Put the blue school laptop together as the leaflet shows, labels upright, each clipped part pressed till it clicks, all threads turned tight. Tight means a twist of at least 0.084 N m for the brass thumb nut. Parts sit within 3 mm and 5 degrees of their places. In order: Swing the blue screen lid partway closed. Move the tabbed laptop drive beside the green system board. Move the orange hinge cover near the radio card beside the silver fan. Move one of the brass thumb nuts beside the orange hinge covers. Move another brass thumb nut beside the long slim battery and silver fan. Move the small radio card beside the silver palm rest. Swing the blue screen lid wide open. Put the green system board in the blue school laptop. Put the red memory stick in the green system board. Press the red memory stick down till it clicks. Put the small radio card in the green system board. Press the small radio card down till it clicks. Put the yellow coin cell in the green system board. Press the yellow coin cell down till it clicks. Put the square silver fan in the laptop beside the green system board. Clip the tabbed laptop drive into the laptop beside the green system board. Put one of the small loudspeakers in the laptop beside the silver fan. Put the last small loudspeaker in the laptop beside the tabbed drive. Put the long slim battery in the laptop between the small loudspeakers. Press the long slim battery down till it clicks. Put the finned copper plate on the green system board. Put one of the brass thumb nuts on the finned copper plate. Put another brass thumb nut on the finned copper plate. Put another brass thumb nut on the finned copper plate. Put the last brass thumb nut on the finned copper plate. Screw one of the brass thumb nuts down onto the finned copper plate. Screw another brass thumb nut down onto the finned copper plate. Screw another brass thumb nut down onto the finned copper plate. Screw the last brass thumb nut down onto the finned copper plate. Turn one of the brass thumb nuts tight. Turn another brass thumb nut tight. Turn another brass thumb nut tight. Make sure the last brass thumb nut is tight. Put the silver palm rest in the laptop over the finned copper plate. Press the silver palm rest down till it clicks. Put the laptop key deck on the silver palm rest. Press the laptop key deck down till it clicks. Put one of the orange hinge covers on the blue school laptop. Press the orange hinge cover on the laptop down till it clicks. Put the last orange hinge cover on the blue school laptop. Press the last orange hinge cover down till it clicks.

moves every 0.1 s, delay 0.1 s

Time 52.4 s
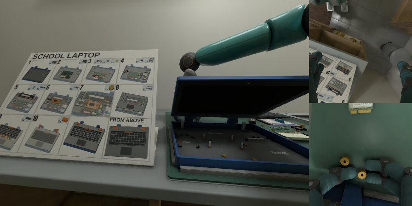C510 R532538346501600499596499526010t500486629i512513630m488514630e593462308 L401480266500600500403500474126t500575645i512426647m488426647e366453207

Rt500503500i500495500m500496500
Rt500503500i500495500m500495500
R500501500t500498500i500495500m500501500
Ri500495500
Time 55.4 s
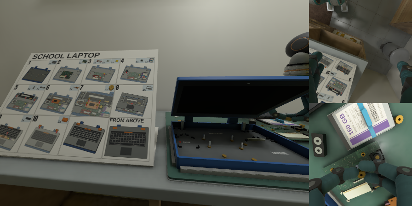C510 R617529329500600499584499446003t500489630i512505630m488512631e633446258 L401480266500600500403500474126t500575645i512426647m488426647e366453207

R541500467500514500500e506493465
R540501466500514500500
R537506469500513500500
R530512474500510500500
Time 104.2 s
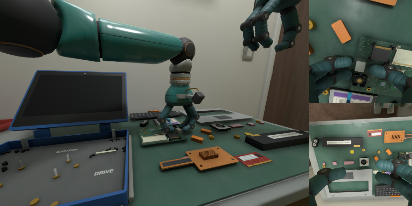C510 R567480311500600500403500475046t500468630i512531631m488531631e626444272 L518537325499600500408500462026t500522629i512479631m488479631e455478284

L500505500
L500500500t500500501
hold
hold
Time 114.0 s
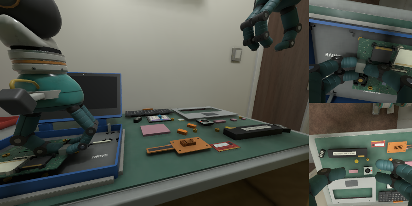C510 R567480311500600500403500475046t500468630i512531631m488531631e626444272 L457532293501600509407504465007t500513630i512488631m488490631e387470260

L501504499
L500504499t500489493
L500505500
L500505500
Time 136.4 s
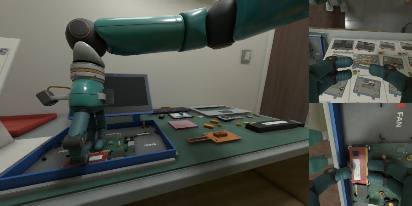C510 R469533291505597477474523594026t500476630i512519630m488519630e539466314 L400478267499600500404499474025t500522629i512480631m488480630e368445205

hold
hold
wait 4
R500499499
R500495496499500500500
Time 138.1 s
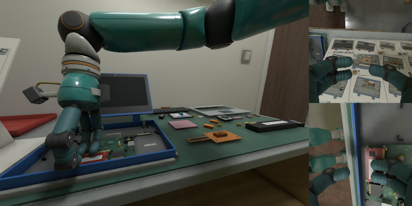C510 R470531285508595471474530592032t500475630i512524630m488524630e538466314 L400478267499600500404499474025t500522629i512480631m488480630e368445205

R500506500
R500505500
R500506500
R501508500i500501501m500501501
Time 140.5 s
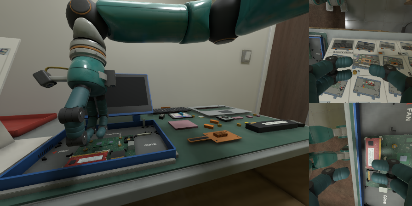C510 R475521290508596472474529592034t500474630i512526631m488525631e544461315 L400478267499600500404499474025t500522629i512480631m488480630e368445205

R529469527503500501500
R531467529502500500500
R531466530503500500500
R531466530503500500500
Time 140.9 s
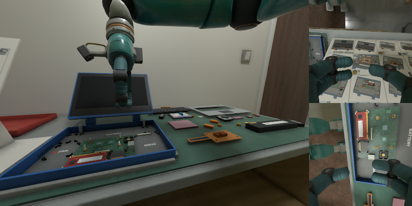C510 R486509301507597475474526593035t500474630i512526631m488525631e555455315 L400478267500600500404499474025t500522629i512480631m488480630e368445205

R531467529503500500500
R531467529503500501500
R532468529503500501500e525484493
R532470530503500500500e522485492
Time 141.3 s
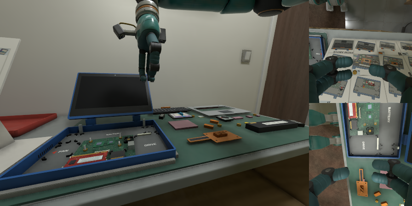C510 R501493316505598481474520594035t500474630i512526631m488525631e571447312 L400478267500600500404499474025t500522629i512480631m488480630e368445205

R534478533504500500500e523490492
R537489535504500500500
R537503535504500500500
R536516534504499501500
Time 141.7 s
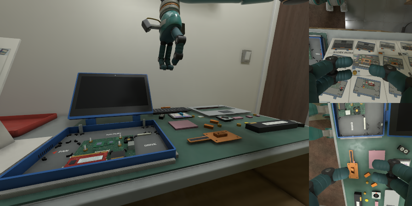C510 R516487331504599486474515595035t500474630i512526631m488525631e581445310 L400478267499600500404499474025t500522629i512480631m488480630e368445205

R534528532504499501500
R532532530503500500500
R531534529503500500500
R531534529504500500500e517512495
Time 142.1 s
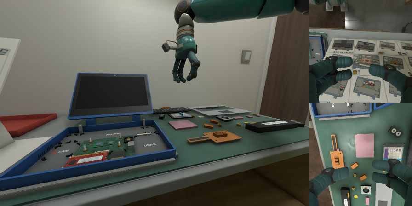C510 R530501345503599490473510596035t500474630i512526631m488525631e590452308 L400478267499600500404499474025t500522629i512480631m488480630e368445205

R532534529504500500500e514512496
R531533528504500501500e513513496
R531533529504500501500e510512497
R531533529504500501500
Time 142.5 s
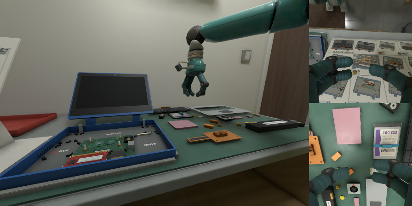C510 R542513356501600495473505596035t500474630i512526631m488525631e594456307 L400478267499600500404499474025t500522629i512480631m488480630e368445205

R529534526503500500500
R526530523503500500500
R516526515
R507519507
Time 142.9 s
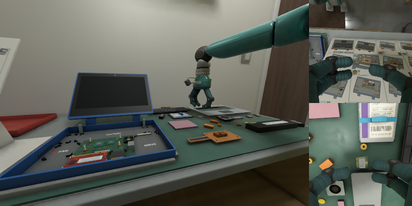C510 R554529368500600499473501596035t500474630i512526631m488525631e596464307 L400478267499600500404499474025t500522629i512480631m488480630e368445205

R502510502501500500500
R500503500
hold
hold
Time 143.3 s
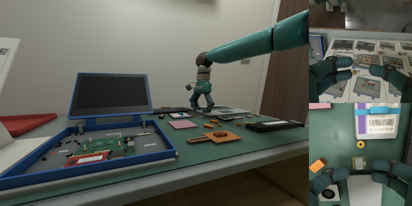C510 R555531368500600499473501596035t500474630i512526631m488525631e596465307 L400478267499600500404499474025t500522629i512480631m488480630e368445205

hold
R500502500
R501504500
R501505500
R500505500500501500500
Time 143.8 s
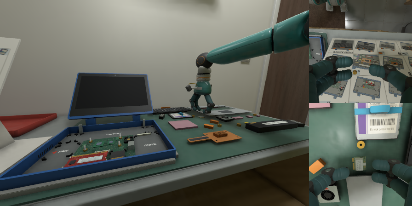C510 R555533368500600499473501596035t500474630i512526631m488525631e596466307 L400478267499600500404499474025t500522629i512480631m488480630e368445205

R500505499
R500505499
R501505500
R500505500
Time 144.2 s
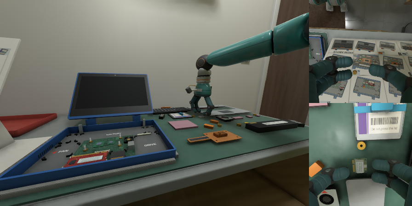C510 R555535368500600499474501597035t500474630i512526631m488525631e596467307 L400478267499600500404499474025t500522629i512480631m488480630e368445205

R500505500
R500505500
R500505500
R500505500
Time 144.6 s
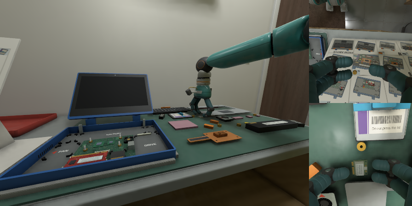C510 R555537368500600499474501597035t500474630i512526631m488525631e596467307 L400478267499600500404499474025t500522629i512480631m488480630e368445205

R500505500
R500505500
R500500500
Rm500501500
hold
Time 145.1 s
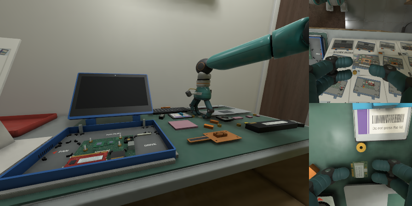C510 R555538368500600499474501597035t500474630i512526631m488525631e596468307 L400478267499600500404499474025t500522629i512480631m488480630e368445205

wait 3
Rt500501500i500499500m500499500
R500500499t500505500i500495500m500495500
hold
R500500500i500495500m500495500
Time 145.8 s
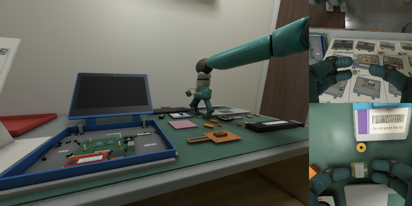C510 R555538368500600499474501597030t500476630i512523631m488523631e596468307 L400478267499600500404499474025t500522629i512480631m488480630e368445205

Rt500502500i500495500m500495500
Rt500502500i500495500m500495500
Rt500503500i500495500m500495500
Rt500503500i500495500m500495500
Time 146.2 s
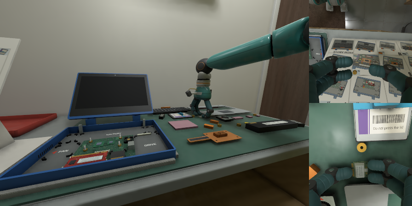C510 R555538368500600499474501597021t500479630i512518631m488518631e596468307 L400478267499600500404499474025t500522629i512480631m488480630e368445205

Rt500500499i500499500m500499500
R500502500t500502497i500498498m500498498
Rt500503497
R500502500t500504498i500497498m500497498
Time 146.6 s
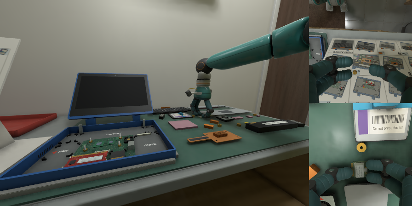C510 R555538368500600499474501597021t500479629i512517631m488517631e596468307 L400478267499600500404499474025t500522629i512480631m488480630e368445205

R500502500
hold
R500503500
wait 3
R500492500
R498484498
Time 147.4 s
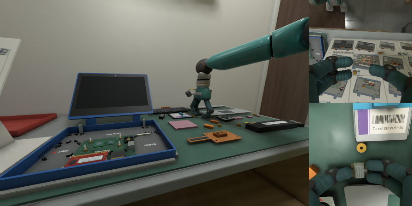C510 R555537368500600499474501597021t500479629i512517630m488517630e596468307 L400478267499600500404499474025t500522629i512480631m488480630e368445205

R491477491
R482476482499501500500
R471484474497501499500
R463495467496500499500
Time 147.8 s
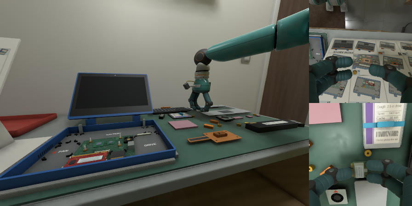C510 R547528361501600498475502597021t500479630i512517630m488517630e597464307 L400478267499600500404499474025t500522629i512480631m488480630e368445205

R460500463496499499500e493497503
R461500462497500499500e490497505
R460500462497500500500e486499507
R460501462496500500500e483501508
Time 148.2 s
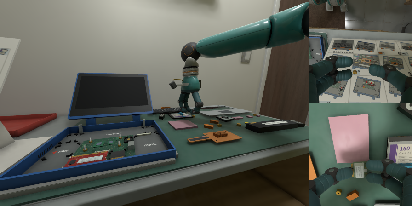C510 R531528344503600493474507596021t500479630i512517630m488517630e593463309 L400478267499600500404499474025t500522629i512480631m488480630e368445205

R460500462496500500500e479501509
R460501462496500499500e477502509
R460500462496500499500e475502509
R460500462496500500500
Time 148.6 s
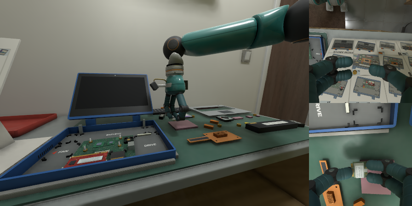C510 R513529326504599488474512596021t500479630i512517630m488517630e582464313 L400478267499600500404499474025t500522629i512480631m488480630e368445205

R461501462496500500500
R461500462496500499500
R460500462496500499500
R460500462497500500500e462502505
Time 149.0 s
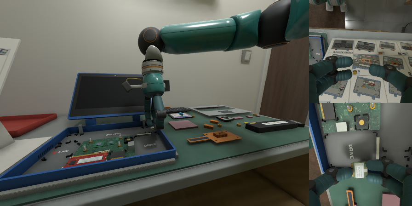C510 R499529311506598483474518595021t500479630i512517630m488517630e572466315 L400478267499600500404499474025t500522629i512480631m488480630e368445205

R462500464497500500500e463501502
R467501467497500500500e465503500
R476505477498500500500
R488511487498500500500
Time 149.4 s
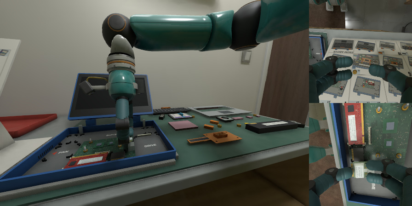C510 R484529296506598479474521594021t500479630i512517630m488517630e556467316 L400478267499600500404499474025t500522629i512480631m488480630e368445205

R495506496
R499502499
hold
R500500500
hold
